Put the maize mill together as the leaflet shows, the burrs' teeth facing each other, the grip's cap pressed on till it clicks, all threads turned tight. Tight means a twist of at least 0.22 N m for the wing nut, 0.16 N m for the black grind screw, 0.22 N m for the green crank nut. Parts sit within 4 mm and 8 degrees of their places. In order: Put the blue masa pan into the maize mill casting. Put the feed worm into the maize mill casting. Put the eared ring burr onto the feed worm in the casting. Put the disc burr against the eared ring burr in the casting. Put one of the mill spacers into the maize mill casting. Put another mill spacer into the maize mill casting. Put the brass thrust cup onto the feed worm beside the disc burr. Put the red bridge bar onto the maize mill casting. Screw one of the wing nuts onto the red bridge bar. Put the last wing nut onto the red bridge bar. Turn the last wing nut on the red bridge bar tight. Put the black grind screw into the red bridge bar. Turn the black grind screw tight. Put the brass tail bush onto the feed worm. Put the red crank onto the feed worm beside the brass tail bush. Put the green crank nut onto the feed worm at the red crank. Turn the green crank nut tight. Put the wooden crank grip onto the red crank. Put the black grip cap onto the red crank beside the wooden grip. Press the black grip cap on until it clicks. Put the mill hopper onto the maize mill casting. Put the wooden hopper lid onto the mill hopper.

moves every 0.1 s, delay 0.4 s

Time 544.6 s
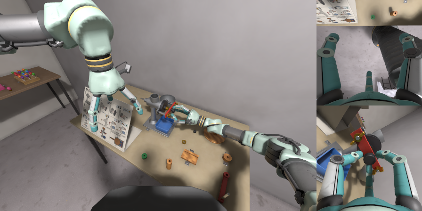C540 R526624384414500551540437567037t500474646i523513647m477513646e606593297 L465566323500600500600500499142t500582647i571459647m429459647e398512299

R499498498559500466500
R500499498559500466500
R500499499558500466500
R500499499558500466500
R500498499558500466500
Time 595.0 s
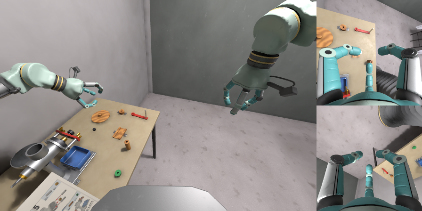C540 R568566329500600500400500508038t500473646i524513647m476514646e617504278 L424586372551571549575436516044t500530633i526485633m474485633e366550275

B545507452
B539506458
B532505466
B523504475
B513502486
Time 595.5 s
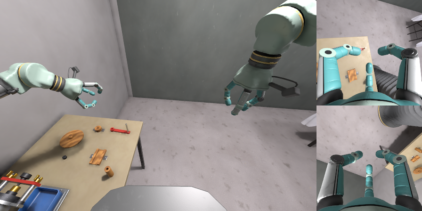C540 R568566328500600500400500508038t500473646i524513647m476514646e618504276 L424586371551571549575436516044t500530633i526485633m474485633e366550272

hold
hold
hold
hold
hold
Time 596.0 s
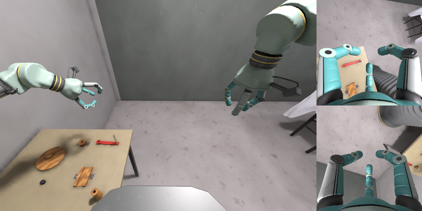C540 R568566327500600500400500508038t500473646i524513647m476514646e618504274 L424586370550572548575436516044t500530633i526485633m474485633e366550275

hold
hold
hold
hold
L498509496496498501500
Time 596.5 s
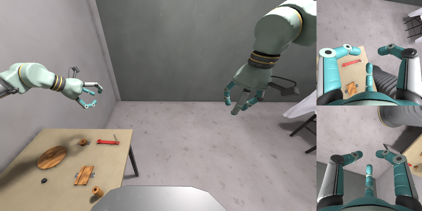C540 R568566328500600500400500508038t500473646i524513647m476514646e617504277 L424586371550571549575436516044t500530633i526485633m474485633e366550278

L495523495492495503500
L491540494486492505500
L489549492483490506500
L487554490482489507500
L486555489482488508500
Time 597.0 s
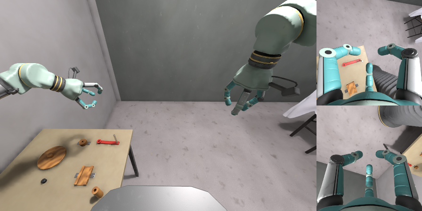C540 R568566328499600500400499508038t500473646i524513647m476514646e617504277 L423587371550573548575437518044t500530633i526485633m474485633e366550278

R501499498 L486555489482487508500
L485557489482486509500
L485557490483486509500
L486557490484486510500
L486556490484486510500e518511524
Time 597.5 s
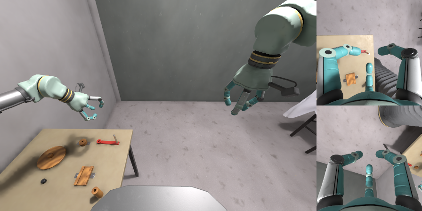C540 R568566328500600500400500508038t500473646i524513647m476514646e617504276 L418609367536587535576451543044t500530633i526485633m474485633e368553281

R500499499 L485556490485486511500e520512525
L485556490485485512500e523516526
L486555490486486512500
L489547491489488511500
L491536493492491509500
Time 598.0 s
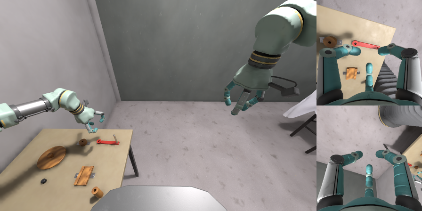C540 R568566328500600500400500508038t500473646i524513647m476514646e617504276 L411634363518597517569475568044t500530633i526485633m474485633e373558288

L495520496495494505500
hold
hold
L500499498
hold
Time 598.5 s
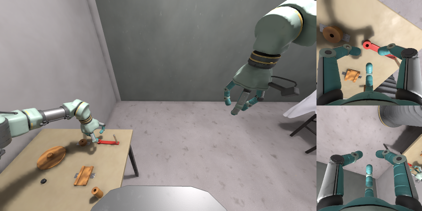C540 R568566328500600500400500508038t500473646i524513647m476514646e617504276 L405655359501600501558498582044t500530633i526485633m474485633e381565297

hold
hold
hold
L500498499
hold
hold
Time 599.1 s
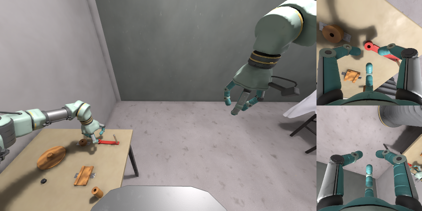C540 R568566328499600500400499508038t500473646i524513647m476514646e617504276 L404657359501600500556500583044t500530633i526485633m474485633e383566298

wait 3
L500510499500500501500
L499522499
L499531499
L499532500
L500526500501499500500
L500519499
L500509498
hold
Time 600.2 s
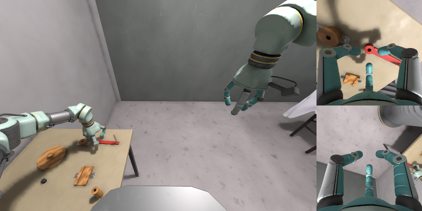C540 R568566328499600500400499508038t500473646i524513647m476514646e617504276 L404663359500600500557500583044t500530633i526485633m474485633e385570300

hold
hold
hold
L500499499t500494500i496503500m504503500
hold
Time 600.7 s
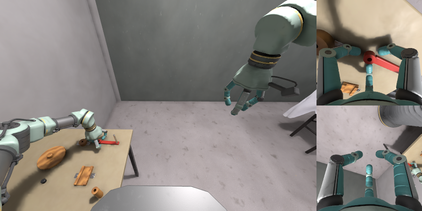C540 R568566328500600500400500508038t500473646i524513647m476514646e617504276 L404671359500600500556500583044t500530633i526485633m474485633e387575300

Lt500494500i496503500m504503500
Lt500496500i496502500m504502500
Li496502500m504502500
Lt500497500i496502500m504502500
Lt500497500i496502500m504502500
Lt500497500i496502500m504502500
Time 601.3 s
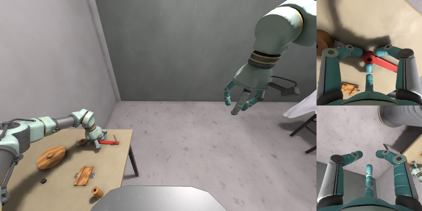C540 R568566328499600500400499508038t500473646i524513647m476514646e617504276 L404671359500600500556500583034t500524633i522488633m478488632e387575300

Lt500497500i496503500m501500500
Lt500499498i496502497m504502497
Lt500493495i489506492m511507492
Lt500488491i483510486m518511486
Lt500487491i483510486
Li483509487
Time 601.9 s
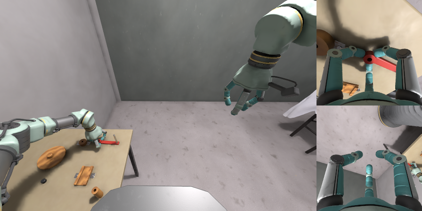C540 R568566328499600500400499508038t500473646i524513647m476514646e617504276 L404671359500600500556500583024t500520633i517490633m482489633e387575300

hold
Lt500488492
Lm518511487
hold
L501496499
L501485499
L501471499500499500500t500489493i486509489m516510489
L501458498502494499500i486508490m515509489
L501452498503488497500m516510487
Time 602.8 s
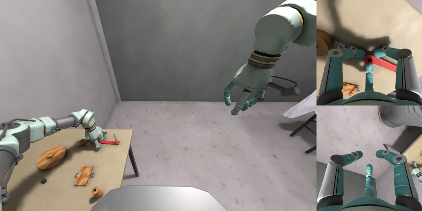C540 R568566328500600500400500508038t500473646i524513647m476514646e617504276 L404671359500600500556500583022t500519632i515491631m483490632e387575300

L503454498505483494500t500487490i485509489m519510485
L503461498505480493500
L503467498505479492500
L503469498504478491500i485509490
L503469498504478491500
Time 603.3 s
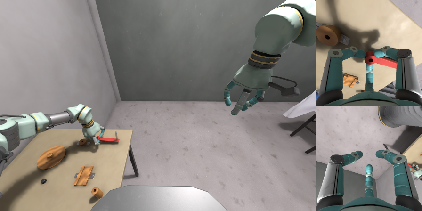C540 R568566328500600500400500508038t500473646i524513647m476514646e617504276 L404660359501600502551498586022t500520633i515491630m482491632e383568298

L503469498504478491500
L503469498503479490500
L503470498503479490500
L503470498503479489500
L504470498502479489500
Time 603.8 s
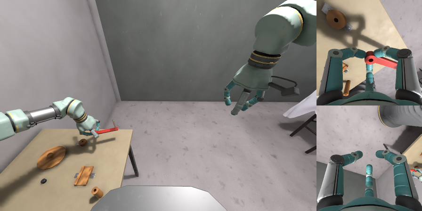C540 R568566328500600500400500508038t500473646i524513647m476514646e617504276 L405646359510599510522488597022t500520632i515491631m483491632e375563290

L503470498502479489500
L504470498502479489500
L503470498501479488500
L503469498501480488500
L503469498501480487500
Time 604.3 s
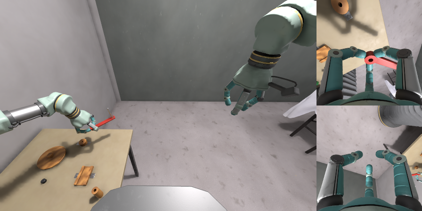C540 R568566328500600500400500508038t500473646i524513647m476514646e617504276 L407634359519596519489483598022t500520632i515492631m483491632e370560283

L503470498501480487500i486509491m518511484
L504470498500480487500
L503470498499481487500
L504470498499481486500
L503470498499481486500
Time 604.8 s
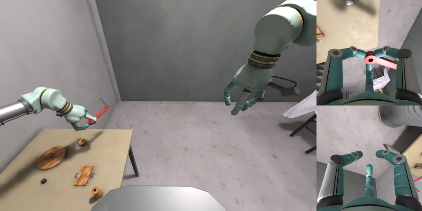C540 R568566328500600500400500508038t500473646i524513647m476514646e617504276 L408622359527592527457486589022t500520632i515491631m483491632e366558277

L504470498499481486500e495494490
L504470498498482486500e496493492
L504470498498482485500
L503470498498483485500
L503470498498483484500
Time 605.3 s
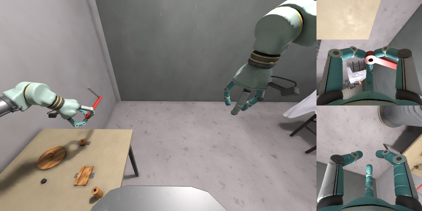C540 R568566328500600500400500508038t500473646i524513647m476514646e617504276 L410610359536587535432499573022t500520632i515491631m483491632e363557272

L503469498498483484500
L504470497497483484500
L503471498497484485500t500486489i487510492m519510484
L503475498497487486500
L503480498498490489500
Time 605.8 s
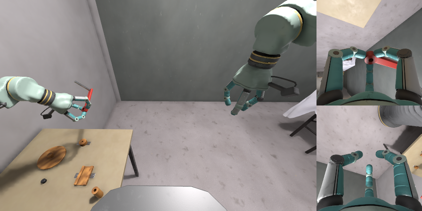C540 R568566328500600500400500508038t500473646i524513647m476514646e617504277 L411598359543579543417518552022t500520633i515491631m482491632e361554267

L503487498
hold
L501496499
hold
hold
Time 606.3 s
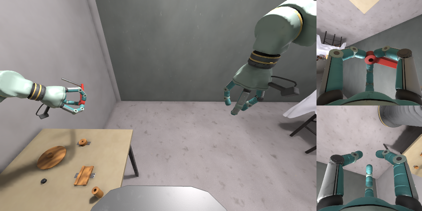C540 R568566328500600500400500508038t500473646i524513647m476514646e617504277 L412587359550572549413539532022t500520633i514492632m482492632e360553263

B497499504
B490496516
B479491533
Li488510492 B468486549
B459483561
B455480568
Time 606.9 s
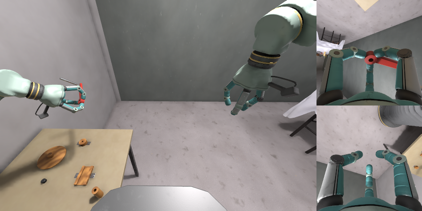C540 R568566328500600500400500508038t500473646i524513647m476514646e617504276 L412586358551571549414541530022t500520633i514492632m482492632e360553263

B453479571
B455480569
B460483562
B469486550
B479490534
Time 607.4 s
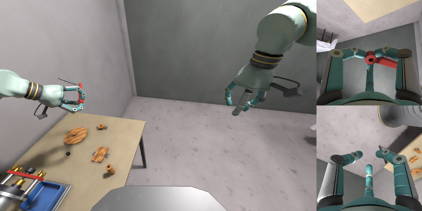C540 R569566327500600500400500508038t500473646i524513647m476514646e619504275 L413585357551570550414541530021t500520633i514492632m482492632e360553262

B489496517
B494501511
Li489511492m520509484 B490507520
B480512537
B470517552
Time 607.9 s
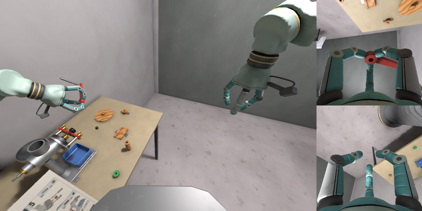C540 R568566329500600500400500508038t500473646i524513647m476514646e617504279 L412586360551570550414541530021t500520633i514492632m482492632e360554266

Li489504495 B464519563
B460520570
B460521571
B463520567
Li488504494m519511483 B468517558
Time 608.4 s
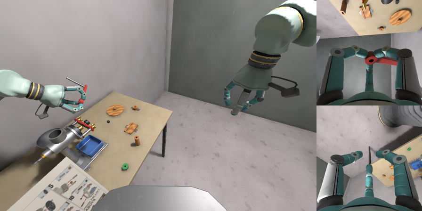C541 R568567327499600499400499508038t500473646i524513647m476514646e616504273 L412586357550571549414541530020t500519632i515497630m483491632e358553259

B475513545
B485508529
Li488503495 B494503513
hold
hold
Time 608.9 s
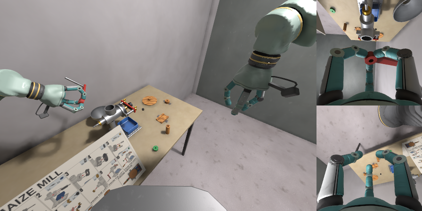C540 R569566329500600500400500508038t500473646i524513647m476514646e619504278 L413586359551570550414541530020t500519632i515496631m483491632e361553264

hold
hold
hold
Li489502495m519511483
hold
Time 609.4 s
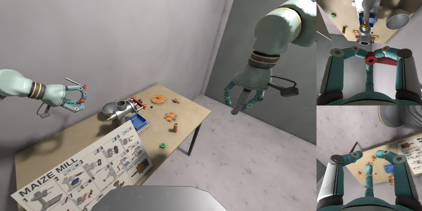C540 R569567329499600500400499508038t500473646i524513647m476514646e617504277 L413586359550571549414541530020t500519632i514495631m482491632e360553264

hold
R502500500 L502499500500499500500
L502501499500497497500
L501504497499493493500
L501507496497490488500
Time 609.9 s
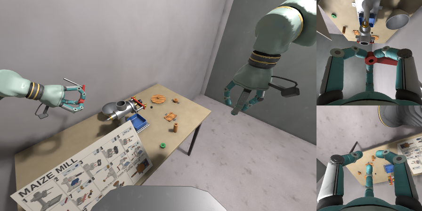C540 R568566328500600500400500508038t500473646i524513647m476514646e618504277 L412586359551570550414541530020t500519632i514494631m482491632e360553263

L501511496496487485500
L503513497495486482500i490502496m520511483
L503514497494486482500
L503513497494486481500
L503513497493486481500
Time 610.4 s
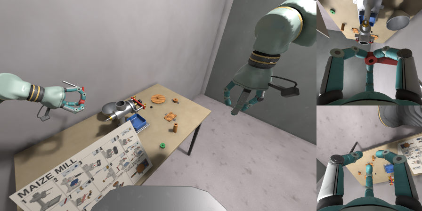C540 R568566328500600500400500508038t500473646i524513647m476514646e617504276 L412587358552568552415547524020t500519632i514494631m482492632e359554261

L502513497493487481500
L503514497493487481500
L503514497493488481500
L503514497493488481500
L503513497493489480500
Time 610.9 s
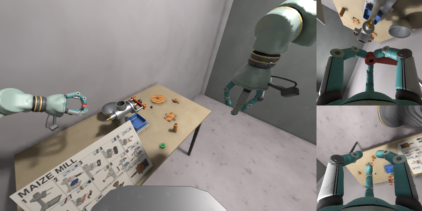C540 R568566328500600500400500508038t500473646i524513647m476514646e617504277 L414594358558558557429570502020t500519632i514494631m481492632e358557257

L502513498493490480500
L502514498492490480500i491502497
L502514498492491480500
L503514497492491480500
L503513497492492479500
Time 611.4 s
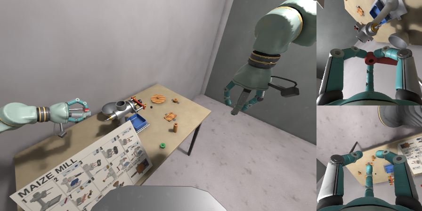C540 R568566328500600500400500508038t500473646i524513647m476514646e617504277 L415600357563547562453587482020t500519632i514494631m481492632e357560254

L503513497492492479500
L503513497491493479500
L503514497491493479500
L503514497491494478500
L503514498491494478500
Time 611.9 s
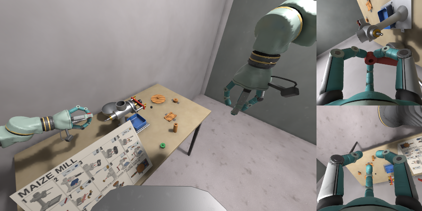C540 R568566328500600500400500508038t500473646i524513647m476514646e617504277 L415606357567535566485593466021t500519632i514494632m481492632e358564253

L503514498491495478500
L503513498490496478500
L504514497490496478500
L504513497490497478500
L504514497491497478500t499487491i490501495
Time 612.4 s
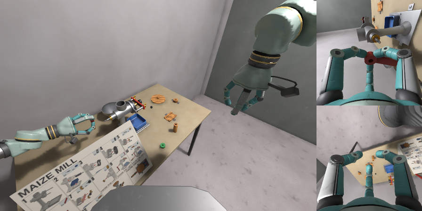C540 R568566328500600500400500508038t500473646i524513647m476514646e617504277 L416613357569522568518587454021t500519631i514494632m482492632e359571253

L504513499491498478500
L507513501491498479500
L513510508493499484500
L518506513495500489500
L516501513
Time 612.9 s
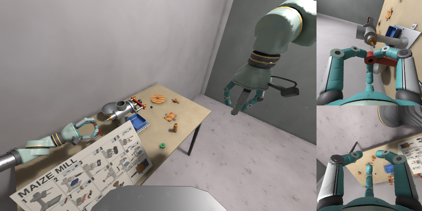C540 R568566328500600500400500508038t500473646i524513647m476514646e617504277 L417619356571509570546568444021t500519631i514493632m482491632e361579254

hold
hold
hold
hold
hold
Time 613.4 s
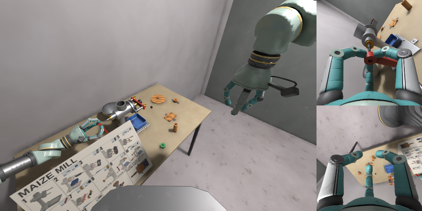C540 R568566328500600500400500508038t500473646i524513647m476514646e617504277 L422623360571500570561550439021t500519631i514493632m482491632e365588259

hold
Lt499488492i488501495
hold
hold
hold
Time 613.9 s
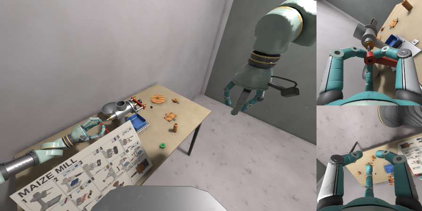C540 R568566328500600500400500508038t500473646i524513647m476514646e617504277 L423623361571500570561550439021t500519631i515493632m482491632e365588259

L501498499500500501500
L501498499500500502500
L501498499500500503500
hold
L502498499500499503500
L502497499
L502497499500500503500
hold
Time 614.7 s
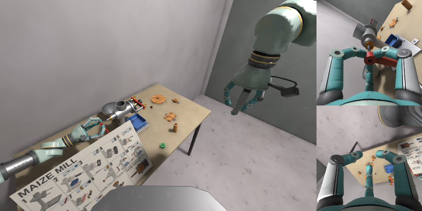C540 R568566328500600500400500508038t500473646i524513647m476514646e617504277 L423623361571501570560551439021t500519631i514493632m482491632e365588259

L501497499501500503500
hold
L501497499501500503500t499489492i488500494m520512482
L501498499500500503500
L502498499500500503500
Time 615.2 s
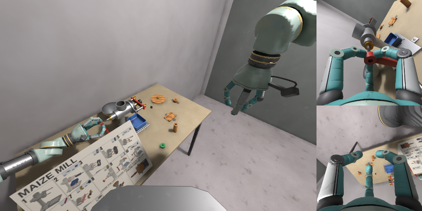C540 R568566328500600500400500508038t500473646i524513647m476514646e617504277 L423623361571504571558554439021t500519631i514493632m482491632e365587259

L502497499500500503500
hold
L501497499500500503500
hold
L502497499501500503500
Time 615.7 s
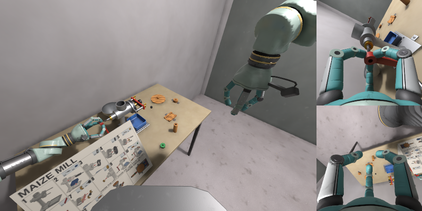C540 R568566328500600500400500508038t500473646i524513647m476514646e617504277 L423623361570506571556556439021t500519631i514492632m482491632e365586259

hold
L502497499501500503500
hold
L502498500500500502500
L504498501t499489493
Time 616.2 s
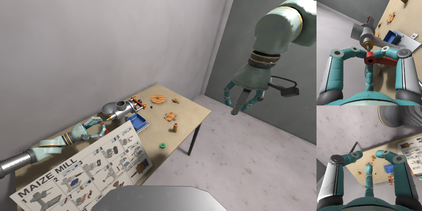C540 R568566328500600500400500508038t500473646i524513647m476514646e617504277 L424623361570509571554558439021t500519631i514492632m482491632e364585259

L505498503
L506498503
L505498504
L506498503
L505498503
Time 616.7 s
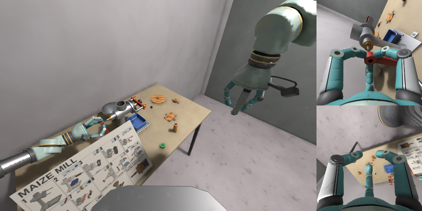C540 R568566328500600500400500508038t500473646i524513647m476514646e617504277 L424623361570510571552560440021t500519631i514492632m482491632e364585259

L506498503
L505498503
L506498504
L505498504
L506498504
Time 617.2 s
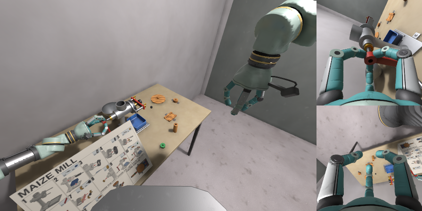C540 R568566328500600500400500508038t500473646i524513647m476514646e617504277 L426623363570510571552560440021t500519631i514492632m481491632e365586261

L505498503
L505498503
L505497503
L506498504
L506498504
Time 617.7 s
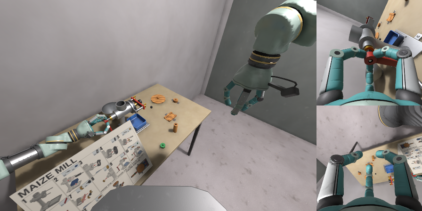C540 R568566328500600500400500508038t500473646i524513647m476514646e617504277 L428623365570510571552560440021t500519631i514492632m482491632e366587263

L506498504
hold
L503498501
hold
hold
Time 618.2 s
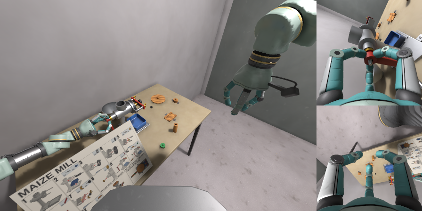C540 R568566328500600500400500508038t500473646i524513647m476514646e617504277 L430623368570510571552560440021t500519631i514492632m481491632e367588265

hold
Lt500495497i494501497m511507492
L503498500t500500501i499500500m501500500
L503498501t500502500i501499500m499499500
Lt500503500i502498500m498499500
L503499501t500504500i504497501m498498500
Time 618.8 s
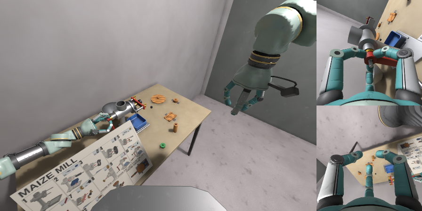C540 R568566328500600500400500508038t500473646i524513647m476514646e617504277 L431623368570510571552560440021t500519631i514492632m481491631e368588266

L502499500t500508500i510493501m494496500
L496499493t500509501i510494501m493494501
L488499485t500506501m496496501
L478499476
L473499471
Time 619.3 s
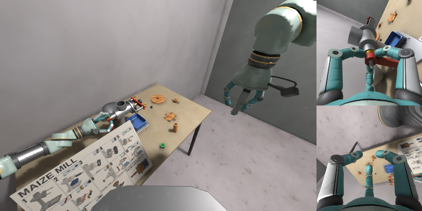C540 R568566328500600500400500508038t500473646i524513647m476514646e617504277 L432623369570510571552560440028t500523632i516491632m479489632e368588266

L474498473
L480499478
L489498487
hold
hold
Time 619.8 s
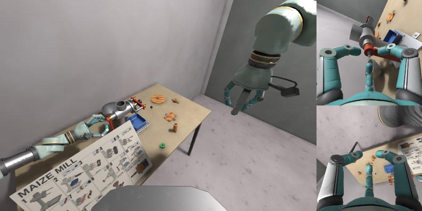C540 R568566328500600500400500508038t500473646i524513647m476514646e617504277 L424623362570511571552560440044t500530633i525485632m474485633e365585261

hold
hold
hold
hold
Li501499500
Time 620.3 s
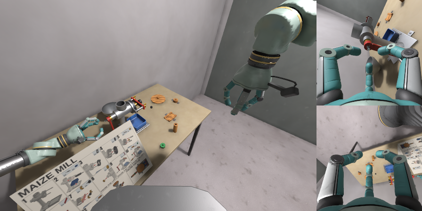C540 R568566328500600500400500508038t500473646i524513647m476514646e617504277 L420623358570510571552560440044t500530633i525485632m474485633e362582256

Lt500506505i506496505m495497505
Lt500521513i520489514m481489513
Lt500540515i531482515m470483515
Lt500540509i535480509m465480509
Lt500529501
Lt500516497i517490498m483490498
Lt500508498
hold
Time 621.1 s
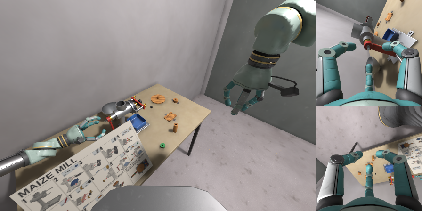C540 R568566328500600500400500508038t500473646i524513647m476514646e617504277 L420623358570510571552560440083t500550646i543475645m457476645e362582256

Lt500501500i501499500
hold
L501497499501500502500t500491500i494503500m505503500
L504491499503500506500t500487500i489506500m511506500
L508482498505501511500t500488500i490506500
